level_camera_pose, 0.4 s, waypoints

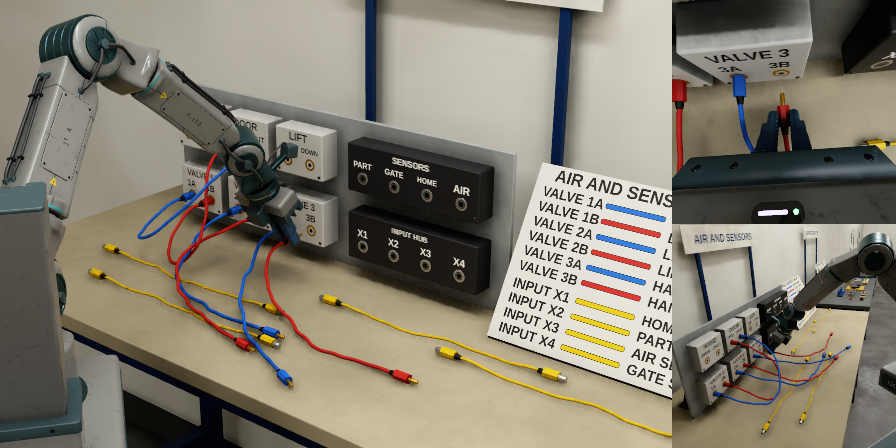R -96 769 1913, 33 86 39, 77 0 -64, 14. Base. Camera 847, 0 36 93, 100 1 0
R476692728533586539577500436014 B500500500

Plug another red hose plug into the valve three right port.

R480692732533586539577500436000
